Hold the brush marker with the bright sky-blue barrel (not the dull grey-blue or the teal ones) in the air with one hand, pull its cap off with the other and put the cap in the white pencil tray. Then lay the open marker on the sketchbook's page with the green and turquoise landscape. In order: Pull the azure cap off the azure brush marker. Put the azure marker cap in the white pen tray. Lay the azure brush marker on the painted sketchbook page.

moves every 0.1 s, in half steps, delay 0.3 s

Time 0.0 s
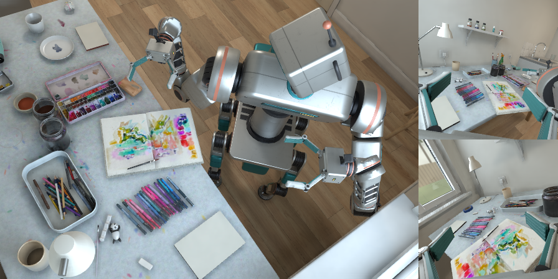C560 R478775461476514404405517526144e517846511 L592750378400507507507501600144e693822373

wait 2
R497498499
R497494497503498503500
R494488496504496505500
R490482493508496508500
R487476490508494509500
R485472487511492510500
R483466481512490512500
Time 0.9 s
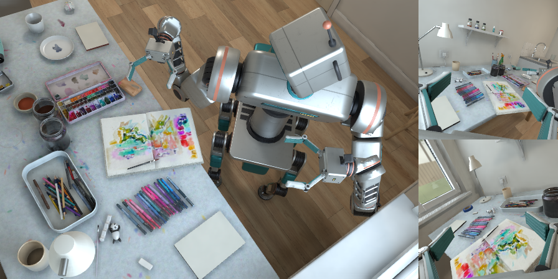C560 R478774461477515404405516525144e515845512 L592750378400507507507501600144e693822373

R483462477515488513500
R484458468515486515500
R485454461518484516500e421426534
R487452451521482517500e416414532
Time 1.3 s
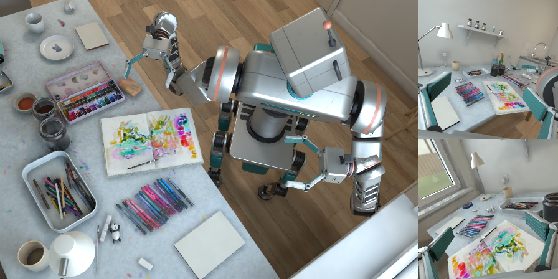C560 R476770459480520404403510522144e507839516 L592750378400507507507501600144e693822373

R488452442522482516500e412404528
R493454433523480518500e411398517
R497456423525478517500
R501460412527476517500
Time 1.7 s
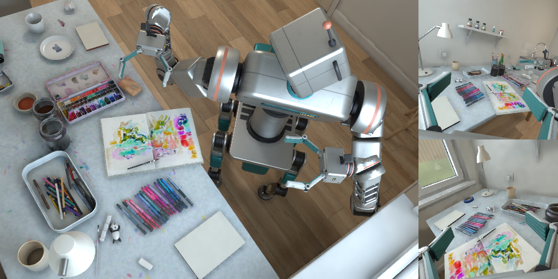C560 R473763453487528405401500514144e495828522 L592750378400507507507501600144e693822373

R508468403529474516500
R514476393529472516500e412378469
R523484387530472513500e418378457 Le499500498
R531494382530470513500e424378441
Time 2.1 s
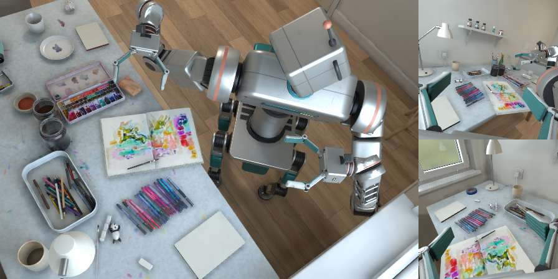C560 R472756442495541409401489501144e480810524 L592750378400507507507501600144e693822374

R539504378529470511500e429384428
R546518380531470511500e438392418
R551532377532472508500e447398408
R559540380532472508500
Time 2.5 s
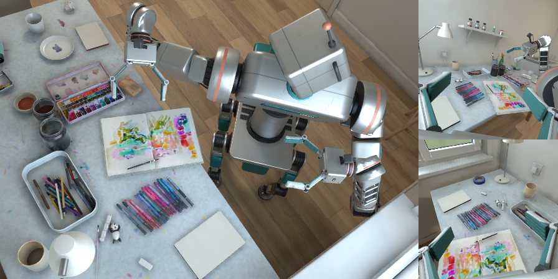C560 R475752424505556417403483483144e465790518 L592750378400507507507501600144e693822373

R564548387529472507500
R567556394529472507500
R570564402528474505500
R571568412526476504500
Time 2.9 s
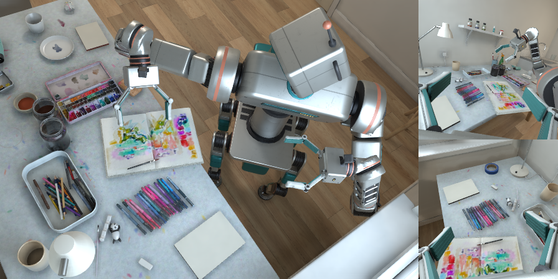C560 R482756404515571431408484464144e456773504 L592750378400507507507501600144e693822373

R571570423524478505500
R569570433523478503500e497468403
R567568443520480502500e503480407
R562566451518482501500e504490415
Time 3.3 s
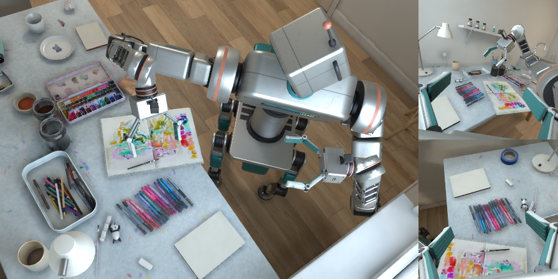C560 R493766388522581446415489448144e451762486 L592750378400507507507501600144e693822373

R557558460516484502500
R549552468513486501500
R542544475512490501500
R531536482509492500500
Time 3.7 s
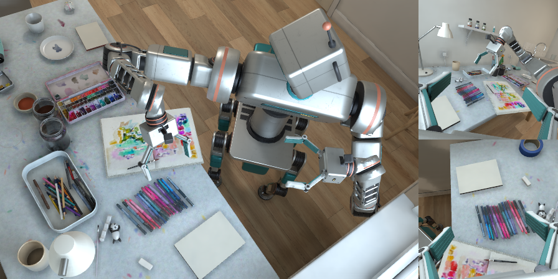C560 R503777378526588460422495438144e451758470 L592750378400507507507501600144e693822373

R523524488
hold
R507508497502498499500
hold
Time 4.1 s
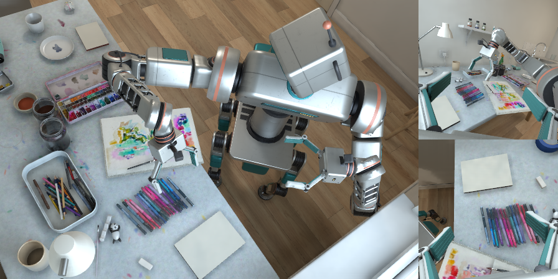C560 R510784373528591468426499432144e452757461 L592750378400507507507501600144e693822373

hold
hold
R505522496500500500460
R509546492500500500460
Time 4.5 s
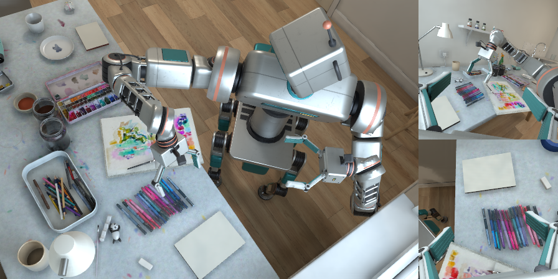C560 R512786372529591470427500431144e452756459 L592750378400507507507501600144e693822373

R513572485500500500460
R514584483500500500460
R515582485500500500460
R514572487500500500460
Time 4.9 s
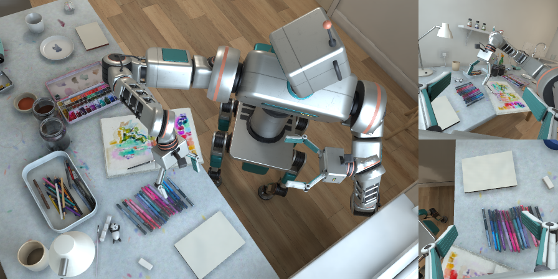C560 R513790371529591470428500431119e452757458 L592750378400507507507501600144e693822373

R509548492498500501460
R505526496497500499460
R501510497497500499460
hold
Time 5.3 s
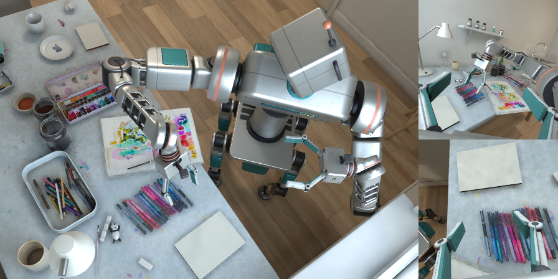C560 R515802369528591471428500431104e452760457 L592750378400507507507501600144e693822373

hold
hold
hold
hold
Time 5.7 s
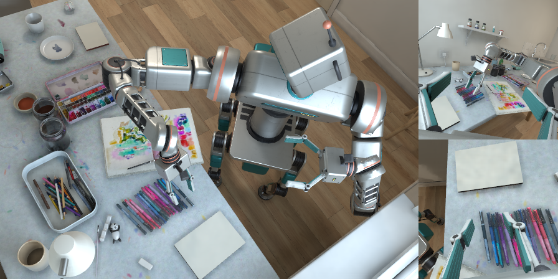C560 R516805368529591470428500431060e452761458 L592750378400507507507501600144e693822373

R522520481500500500467e507484475
R542542462e511484451
R559562446
R562574442e524490420
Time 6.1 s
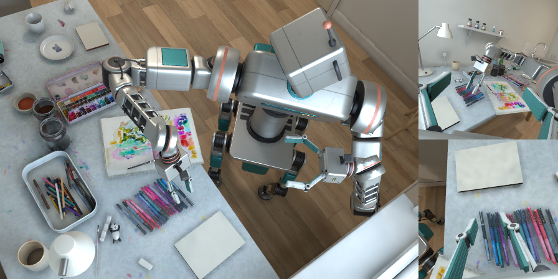C560 R516805368529591470428500431044e452761458 L592750378400507507507501600144e693822373

R546578456500502500500
R526576475
R502562499e501500497
R484544518
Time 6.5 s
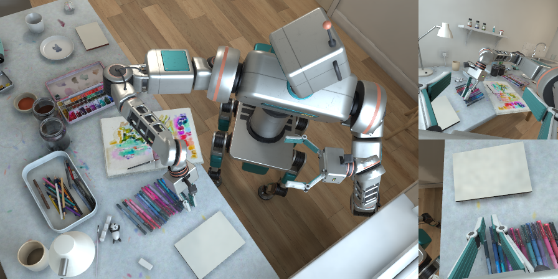C560 R524815360529591470428500431015e454759448 L592750378400507507507501600144e693822373

R473524529
R469510533
R467506534
R471502533
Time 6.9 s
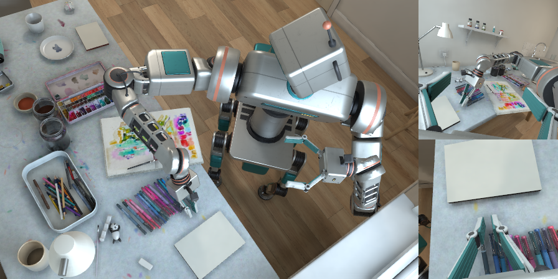C560 R525824360528591470427500432015e455759445 L592750378400507507507501600144e693822373

R478502525
hold
hold
R498502501501500502485
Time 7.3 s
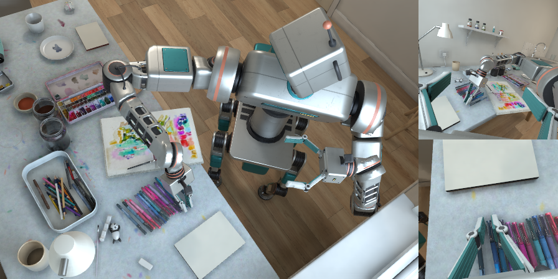C560 R521825364529591469427500432015e453759453 L592750378400507507507501600144e693822373

R498502501
hold
hold
hold
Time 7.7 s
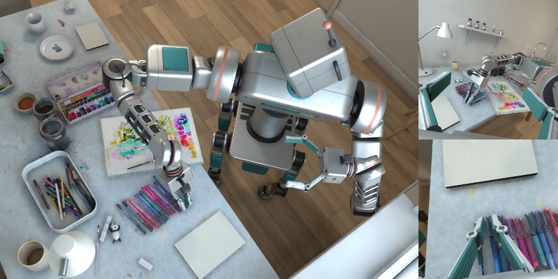C560 R519825366528591469427500432015e452760455 L592750378400507507507501600144e693822373

hold
R500474500 L488506499507498497460
R499448498 L476512495514494492460
R498426495501508497500 L465518494521492489460
R495422489501516493500 L456522493526490484460
R494434485502528490500 L452526490530488483460
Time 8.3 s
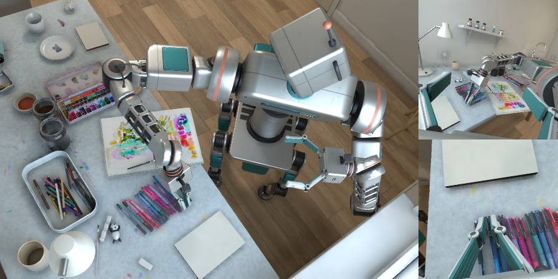C560 R519825366528591470427500432010e452760455 L591750378401507507507500600144e693822373

R493448484501536488500e500496504 L450526491530488483460
R493456484501542487500 L448526492530486483474
R492460482498546486500 L448526492530486483500
R492462482500546485500 L448528492531486482500
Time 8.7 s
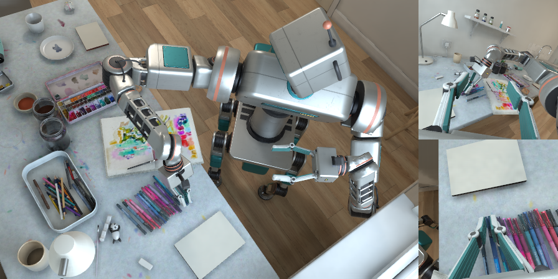C560 R518813365528590468422502437010e452756456 L585753377401514504502487599073e689819371

R491462480500546485500 L450528491531488482500
R493460479500546485500 L450528491531488482500
R492460477500546485500 L450526491529488481500
R491460480500546485500 L448526492529486481500e451472487
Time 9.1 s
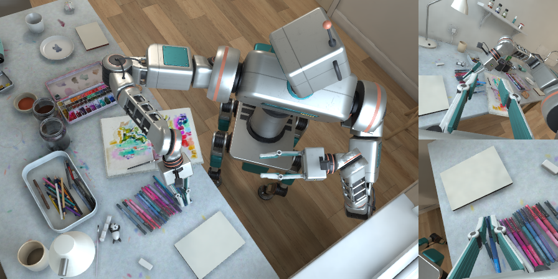C560 R517806362526588461410508458010e452756457 L577758376403523500493471595047e683815368

R491462480501546487500 L448526492530486483500
R489462481501546487500 L448526492531486482500
R491462480501546487500 L450526491531488482500
R491462480500546485500 L450526491530488483500e462464488
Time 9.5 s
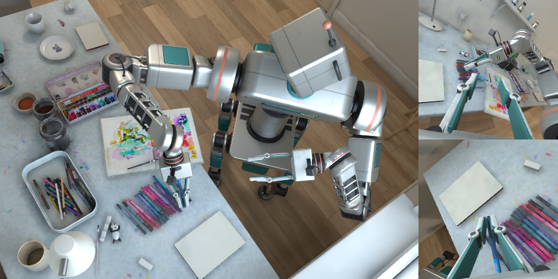C560 R516800359523586455403517482010e453754457 L569762375406533498483457589047e676810366

R491462480500548485500 L449526494530488483500e470458487
R491462480500548485500e505490482 L448528492530486483500e468458488
R491460480501546487500 L448526492530486483500e468456488
R491462480501546487500 L450526491531486482500e469456489
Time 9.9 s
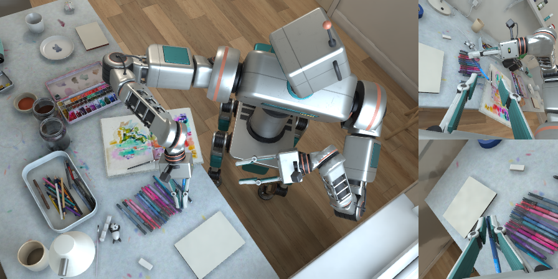C560 R514794356518585450403524507010e453752455 L560766373410543498472445578047e668806365

R491462480501546487500 L451526493531488482500e465460494
R491462480501546487500 L451526493530488483500
R489462481501546487500 L452526495528488484500
R490466482499542487500 L456524493526490484500
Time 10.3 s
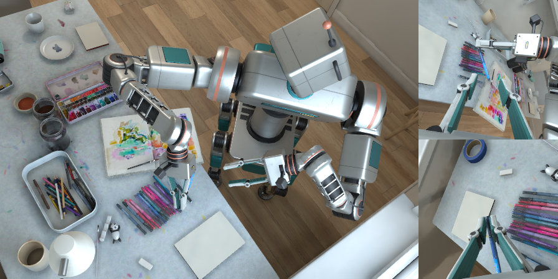C560 R513788352511584447410532531010e454750452 L552770372415552500461436566047e663799363

R493470484500536489500 L465518494521490489500e470476500
R496480491499524494500 L477512497514494492500
hold
hold
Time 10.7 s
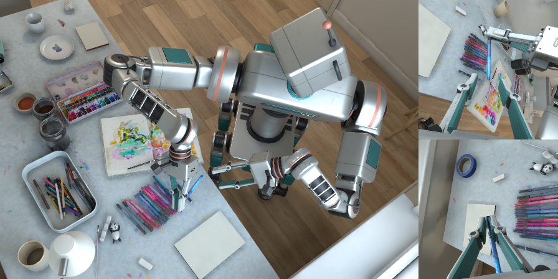C560 R511782349504583445424538552010e456746448 L544775371420560504451431552047e656795363

hold
R500500500
hold
L497502499500500500484
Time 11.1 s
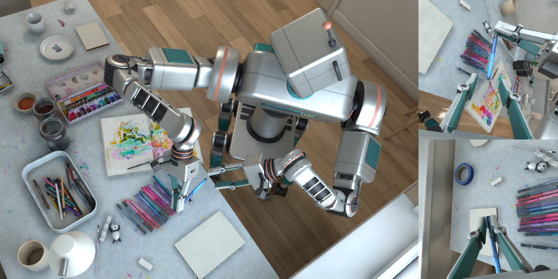C560 R511779348500583444431540560010e457744447 L541776371422562506447429547048e654792363

R500500500499500498500 L482510495500498500500
L464522492e485498506
L452528490e485494505
L450530491e483494505
L465520494
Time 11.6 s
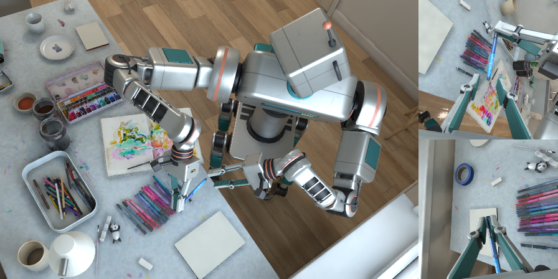C560 R511779348500583444431540560010e457744447 L541776371422562505447429547032e654792363

L481512495
L492504497
L497502499498498501468
hold
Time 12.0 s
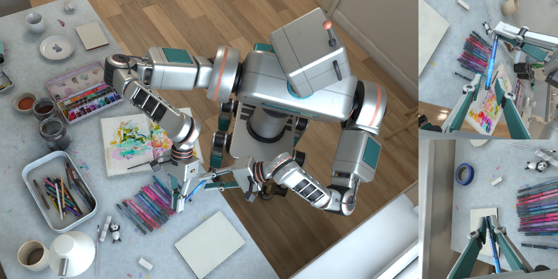C560 R511779348501583444431541560010e457745447 L533781369422563505446430546031e651791364

hold
L500500500500500500500
hold
hold
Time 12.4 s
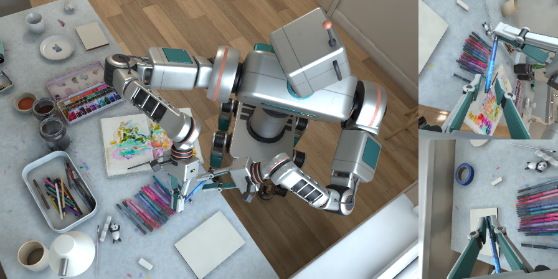C560 R511779348501583444431541560010e457745447 L532781369422562504446430546027e651791364

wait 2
R492500491
R483500481
R470500465
R456500454501502502500
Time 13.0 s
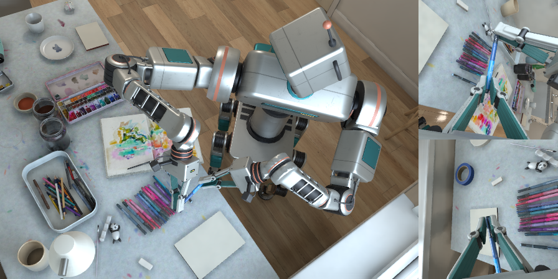C560 R511779348501583444431541560010e457745447 L532781369422562504446430546009e651792364

R432502453503506501500e501510488
R408504464505512502500
R386510500508520503500
R376514535511528504500
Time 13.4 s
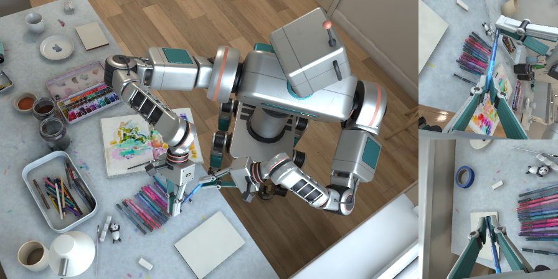C560 R507779344501583445431541560010e457744446 L532781369422562504446430546009e651791364

R372514562511532506500
R372516571514534507500e482514563
R372518576516536506500e482516558
R372518576516536506500e486520552
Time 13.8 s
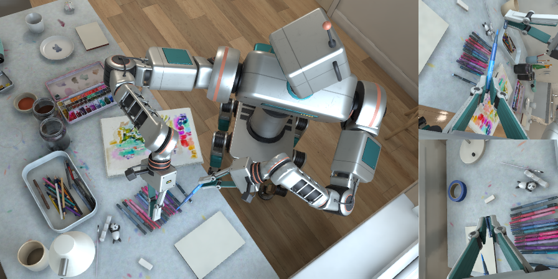C560 R491781342495585448436538567010e456746448 L532781369422562504446430546009e651792364

R372518578516536506500
R372518578517536508500
R372518578517536508500
R372516578517536508500
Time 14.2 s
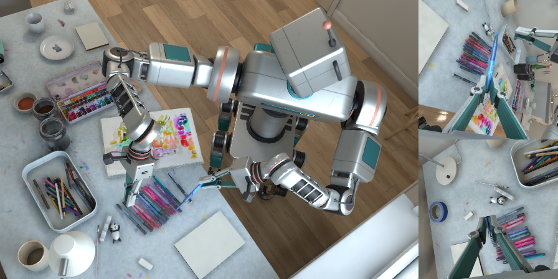C560 R470783354484588456449531580010e453749459 L532781369422562504446430546009e651792364

R371516578516536506500
R372516578516536506500
R371518578516536506500
R372518578517536508500
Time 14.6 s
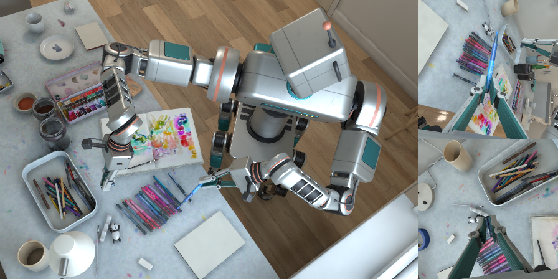C560 R450786366474591468465522591010e452752466 L532781369422562504446430546009e650792364

R371520578517538508500e496514515
R373524575517538508500e497512508
R376538572517538508500e500512504
R382552565517534508500e500510500
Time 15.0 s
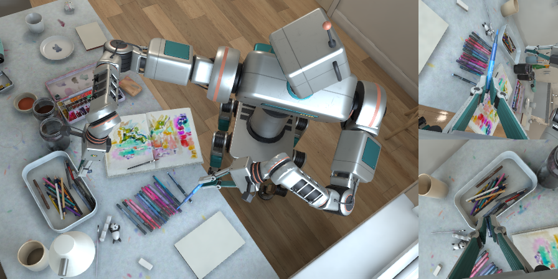C560 R430789379466592481483514598010e451754472 L532781369422562504446430546009e650792364

R401562554514530507500e501510493
R423562538511526506500e500510491
R451546523
R474526511
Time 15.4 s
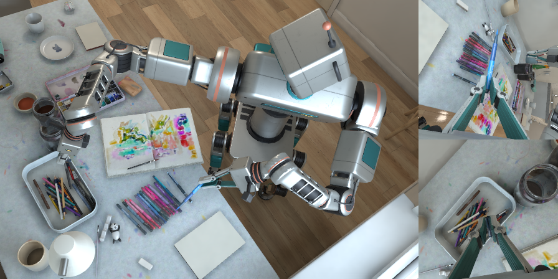C560 R410794390461592496503505600010e451756473 L532781369422562504446430546009e650792364

R491510504501504502500
hold
hold
R500500500
